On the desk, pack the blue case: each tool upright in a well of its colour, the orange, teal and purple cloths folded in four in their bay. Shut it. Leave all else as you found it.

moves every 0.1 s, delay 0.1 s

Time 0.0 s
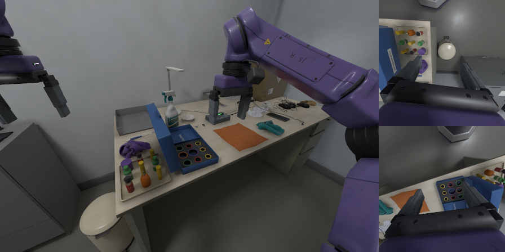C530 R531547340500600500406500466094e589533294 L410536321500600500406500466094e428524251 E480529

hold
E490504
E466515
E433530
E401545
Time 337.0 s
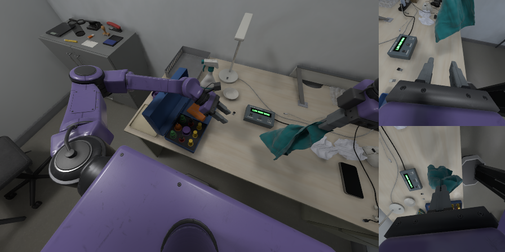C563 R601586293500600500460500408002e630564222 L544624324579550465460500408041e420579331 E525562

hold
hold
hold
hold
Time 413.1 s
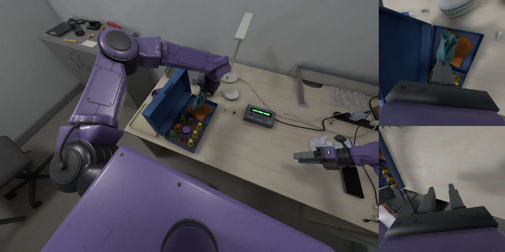C563 R625649285450585518580553471034e630580197 L517635368476595520584531456003e454556335 E525562

L496501501501500501500
L489503504502500504500
L482504507503500507500
L476505510504500509500
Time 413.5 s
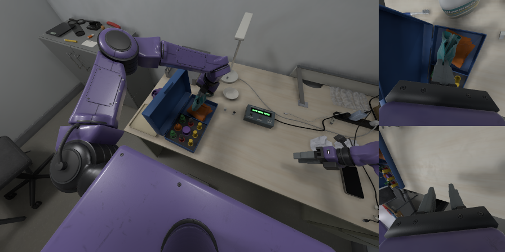C563 R625649285450585518580553471034e630580197 L515636369474594522584533457003e454556335 E525562

L474506510505500509500
L475509510505500509500
L480512508504500507500
L489516504503500505500
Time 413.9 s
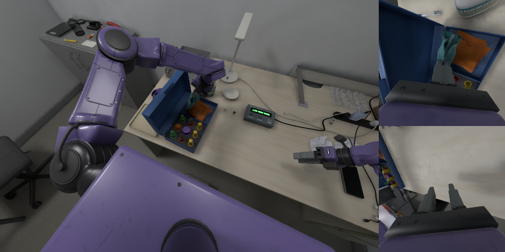C563 R625649285450585518580553471034e630580197 L507638372465590526580544459003e453555335 E525562

L499519499
L509518494
L517514491
L521511489
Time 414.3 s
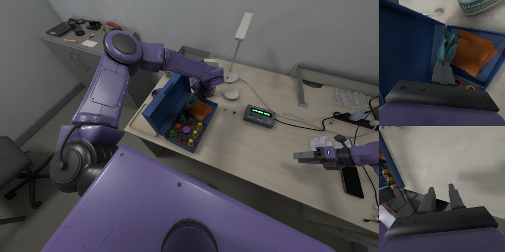C563 R625649285450585518580553471034e630580197 L507644372462588528578547459003e456557335 E525562

L523510488
L523511488
L522513489
L522515489
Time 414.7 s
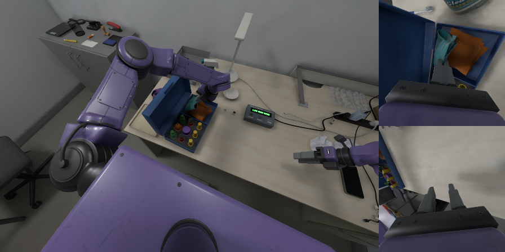C563 R625649285450585518580553471034e630580197 L514647368462588528578547459003e462560334 E525562

L521517489
L520517489500500499500
L520519489499500498500
L518520491498500497500
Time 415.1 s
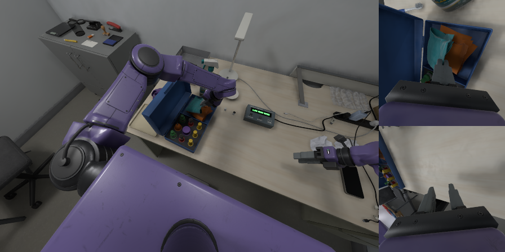C563 R625649285450585518580553471034e630580197 L521653365462588528578547459003e469565333 E525562

L516523492497500495500
L513525493497500493500
L511527494496500492500
L508527496496500490500
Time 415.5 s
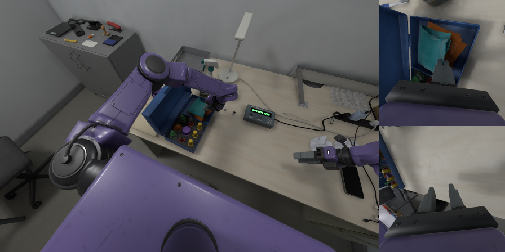C563 R625649285450585518580553471034e630580197 L526660362467591525581541458003e472570333 E525562

L505526498495500490500
L502520499496500492500
L501513499497500494500
hold
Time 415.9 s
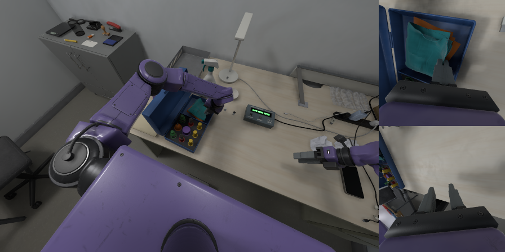C563 R625649285450585518580553471034e630580197 L528668361476595520584531456003e470576333 E525562

hold
L500501500
hold
hold
hold
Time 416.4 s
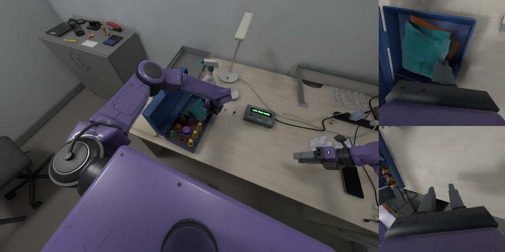C563 R625649285450585518580553471034e630580197 L528669361478595520585529456003e468577334 E525562

hold
L501500500500500500510
L501500499500500500515
L502500499
L502500499
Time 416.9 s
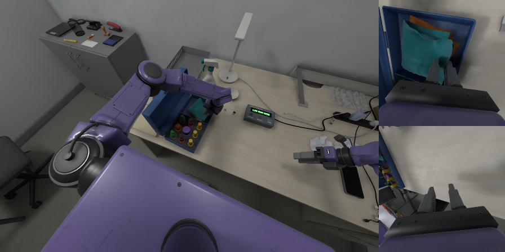C563 R625649285450585518580553471034e630580197 L528669361478595520585529456018e468577334 E525562

hold
hold
hold
L500499499
L501497499
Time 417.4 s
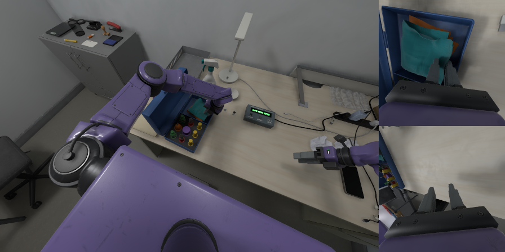C563 R625649285450585518580553471034e630580197 L529669361478595520585529456018e469578334 E525562

L502491498
L504484497
L505478496
L505475495
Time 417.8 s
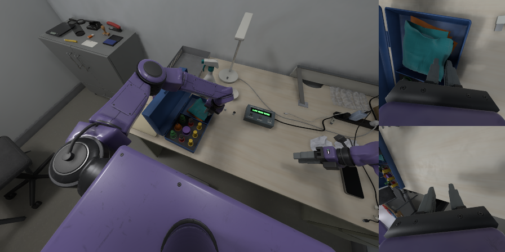C563 R625649285450585518580553471034e630580197 L530666360478595520585529456018e469576334 E525562

L504470495499500499500
L502465496498500497500
L500460496497500495500
L498457497497500494500
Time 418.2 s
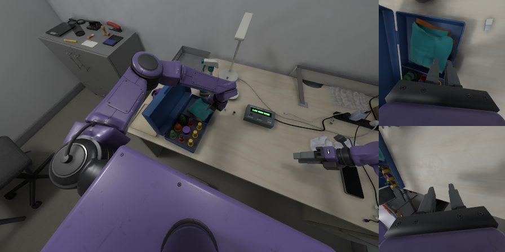C563 R625649285450585518580553471034e629580197 L531656359479596519585527456018e467571334 E525562

L497456497497499494500
L497459498497500494500
L498469498497500496500
L499481499498500497500
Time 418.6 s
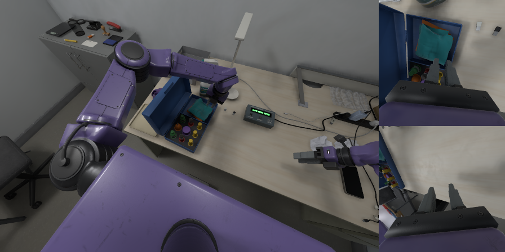C563 R625649285450585518580553471034e630580197 L530643358486598516587519455018e460563335 E525562

L499491499
L500496500
hold
hold
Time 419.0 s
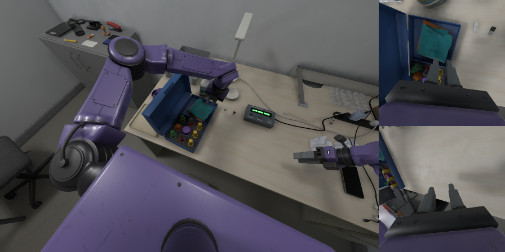C563 R625649285450585518580553471034e630580197 L530639357488598514588517455018e457561335 E525562

hold
L499498500
L498495501500500499500
L494486501500500498500
L490475502500500496500
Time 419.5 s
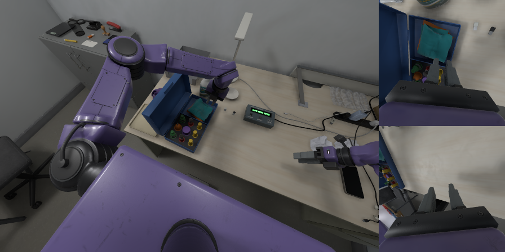C563 R625649285450585518580553471034e630580197 L530638358489598514588517455018e457561335 E525562

L484461502499500493500
L480450503499501491500
L476443504499501490500
L472442505499501490500
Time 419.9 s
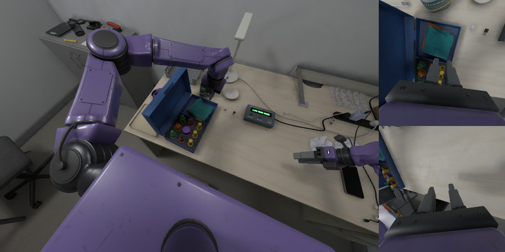C563 R625649285450585518580553471034e630580197 L525625358496599514588510454018e448556335 E525562

L467447508499500491500
L460455511500499494500
L452463515500498496500
L446470518501497498500e452499484
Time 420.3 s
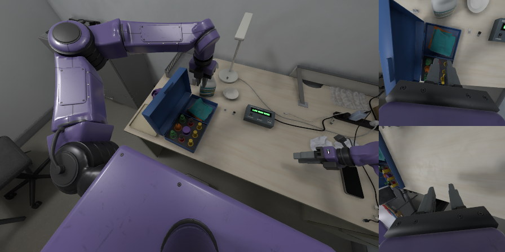C563 R625649285450585518580553471034e630580197 L514609361506599513589501454018e432551332 E525562

L442475521501497499500
L440479523502497499500
L440485525502497499500
L439492527502497500500
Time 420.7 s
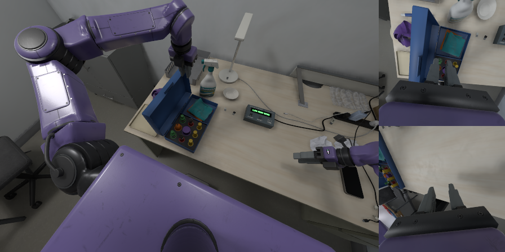C563 R625649285450585518580553471034e630581197 L496600368508599515590499457018e417551326 E525562

L440500530501497500500
L440505532501497500500
L441509533501497500500
L442511533502497500503
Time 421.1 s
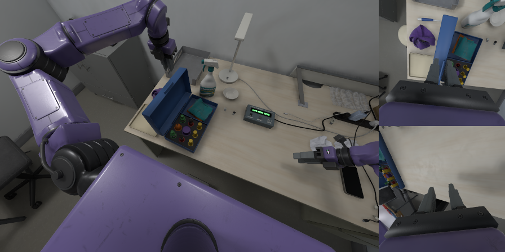C563 R625649285450585518580553471034e630581197 L476600378508598517592499460018e405554320 E525562

L447517531502497500500
L453526528502498500505
L463538525502498500500
L471549522502499500506
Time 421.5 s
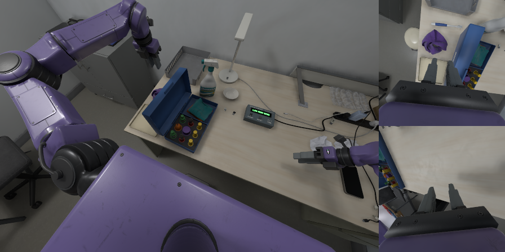C563 R625649285450585518580553471034e630581197 L460606388508598519593499463025e399559317 E525562

L478556519
L482558518502500499504
L485553515502500499500
L488544512502500499500
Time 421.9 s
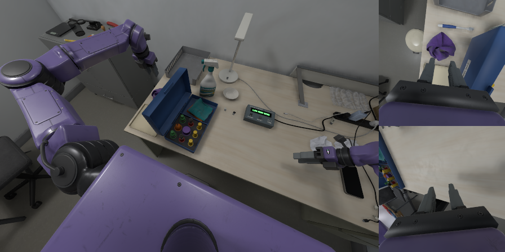C563 R625649285450585518580553471034e630581197 L452624395509598520593500463035e397564316 E525562

L492530508502500500500
L496518504
L499508502
hold
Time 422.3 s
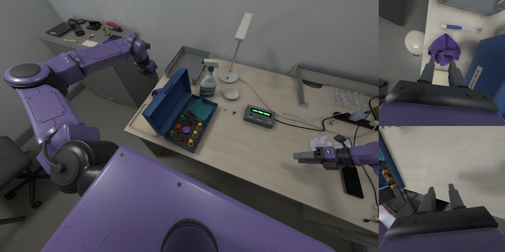C563 R625649285450585518580553471034e630581197 L449634397509597522593500463035e398566317 E525562

hold
hold
L500501500
L501504501
L502511504498499500500
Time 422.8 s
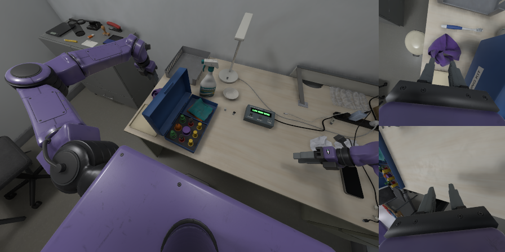C563 R625649285450585518580553471034e630581197 L449634397509597522593500463035e398567317 E525562

L504519507497498501500
L507529510495497502500
L509535512494497502500
L509539513494497502500
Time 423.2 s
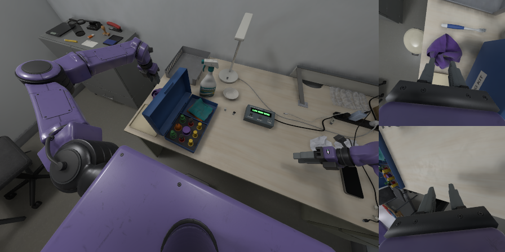C563 R625649285450585518580553471034e630581197 L451641400507598519594500465035e401567320 E525562

L509539513494497502500
L508536512495497502500
L508531510496497502500
L505522508497498501500
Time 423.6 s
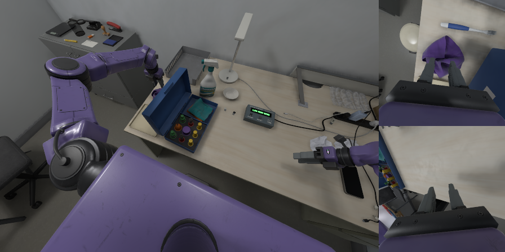C563 R625649285450585518580553471034e630581197 L454653404504599512595500468035e412570328 E525562

L503513505
hold
hold
hold
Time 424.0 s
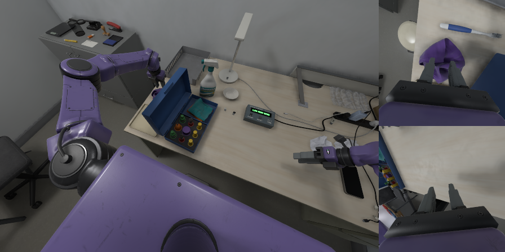C563 R625649285450585518580553471034e630581197 L455658406503599510595500470035e417573330 E525562

hold
L500500500500499500500
L500500499499497500500
L501500498497493500500
L501500497495488500500
L502500496494483500500
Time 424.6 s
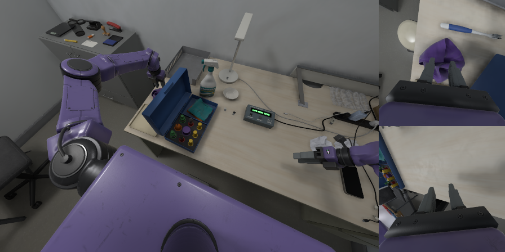C563 R625649285450585518580553471034e630581197 L455658405503600509596499472035e418573331 E525562

L501500495492480500500
L501500494492479499500
L502500494492478499500
L502500494492478499500
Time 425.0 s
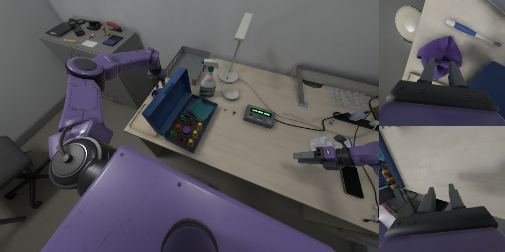C563 R625649285450585518580553471034e630581197 L455658404502600502600498492035e421573332 E525562

L502500495491478500500
L502500495491478500500
L503500495491478499500
L503500494492477499500
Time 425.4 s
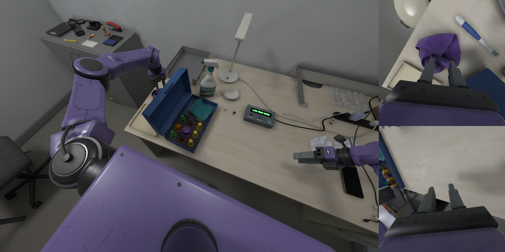C563 R625649285450585518580553471034e630581197 L456658402504600493598498518035e424574333 E525562

L503501494492477499500
L505502492493477498500
L506503492495478497503
L508504490496478496500
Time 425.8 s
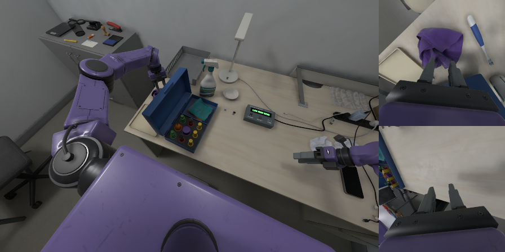C563 R625649285450585518580553471034e630581197 L457658400508599485590499543035e426576334 E525562

L508505489497477496500
L508506489497477496500e482505492
L509506489497477496500
L508506490497477496500
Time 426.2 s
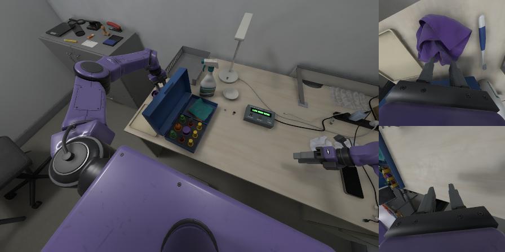C563 R625649285450585518580553471034e630581197 L460660397516597484577498564038e422576332 E525562

L508505490497476496500
L509505490497477496500
L509505490497477496500
L508505490498478496500
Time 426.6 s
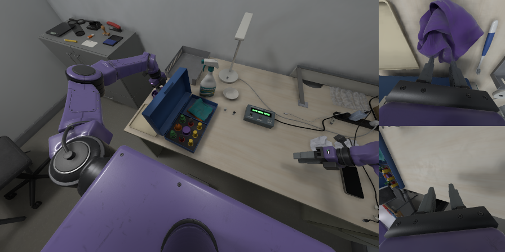C563 R625649285450585518580553471034e630580197 L462662394524596487557497582038e417578330 E525562

L507505491498481496500
L505504494498486497500
L503502496499491498500
hold
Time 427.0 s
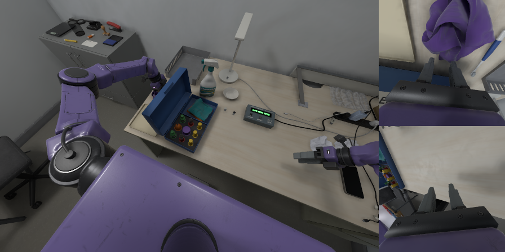C563 R625649285450585518580553471034e630580197 L465663391530595490537498593038e412578328 E525562

hold
L500500500
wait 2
L501502500
L503504499
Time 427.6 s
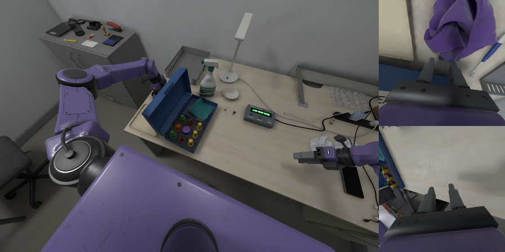C563 R625649285450585518580553471034e630580197 L465664390532595491534497594038e411578327 E525562

L506508498
L510513496
L511517496
L510519496
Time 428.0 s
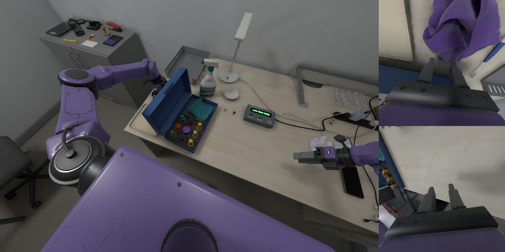C563 R625649285450585518580553471034e630580197 L467666390532594491534498594038e412579328 E525562

L507521497
L504521498
L502517499
L501512500
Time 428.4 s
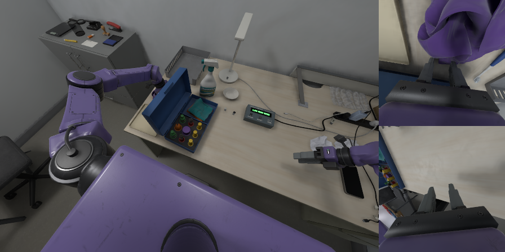C563 R625649285450585518580553471034e630580197 L470672389531594491534498594038e415582329 E525562

hold
hold
hold
hold
hold
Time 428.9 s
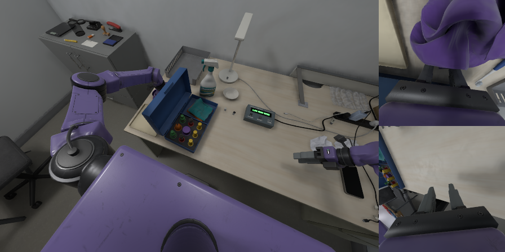C563 R625649285450585518580553471034e630580197 L470675389531595491534497594038e416584329 E525562

L500500501500500500496
L501500503500500500490
L501500504
L501501504500500500494
L501501504
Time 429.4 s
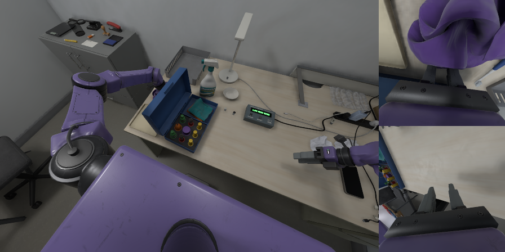C563 R625649285450585518580553471034e630580197 L470675389531595491534497594028e417584329 E525562

L501500504501500500494
L502501504
L502501504502500499495
L502500504502500499500
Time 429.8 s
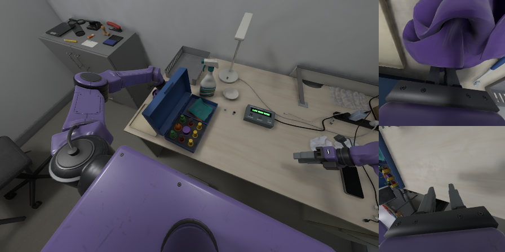C563 R625649285450585518580553471034e630580197 L470675391531595492534497594016e418584330 E525562

L501500504502500499497
L501500505503500499500
L502500505504500499497
hold
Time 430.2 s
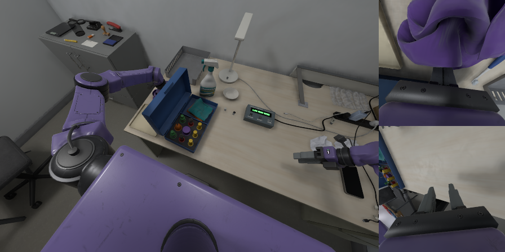C563 R625649285450585518580553471034e630580197 L471675392533594494534494594007e418584330 E525562

L501500501502500499505
hold
L500501500500500499495
L499500500500500500500
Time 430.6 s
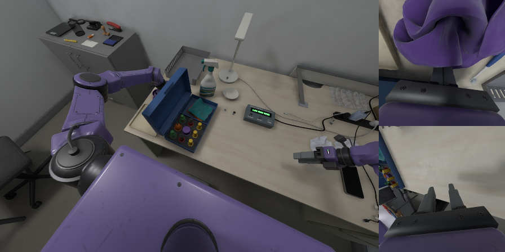C563 R625649285450585518580553471034e630580197 L471675393533594497534491594006e417584329 E525562

hold
hold
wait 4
L500498500
L498494501
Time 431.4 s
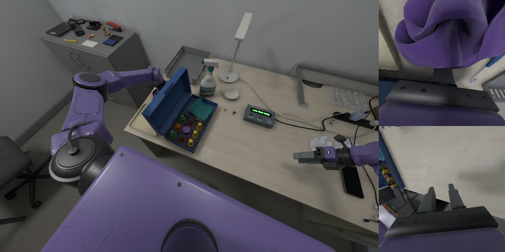C563 R625649285450585518580553471034e630580197 L471675393533594497534491594003e417584329 E525562

L496489501499500500500
L494483501498500501500
L493477501497500501500
L492473502496500501500
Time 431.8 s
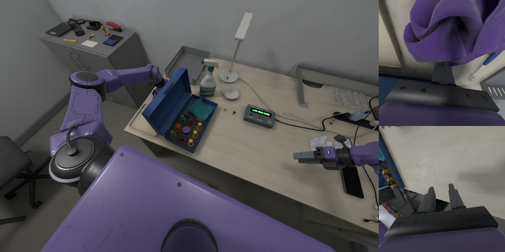C563 R625649285450585518580553471034e630580197 L470671393533594496533492594003e416583329 E525562

L491472502496500501500
L490472503496500502500
L490471503496500502500
L490470502497501503500
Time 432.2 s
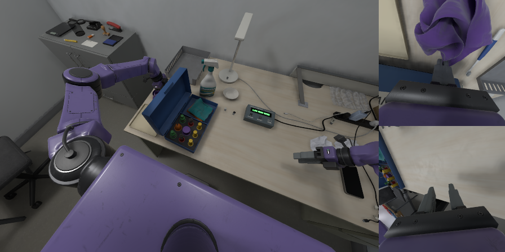C563 R625649285450585518580553471034e630580197 L467663394532595492533497594003e415579329 E525562

L490467502498501503500
L490465502500502504500
L490462502501502505500
L489461502502503506500
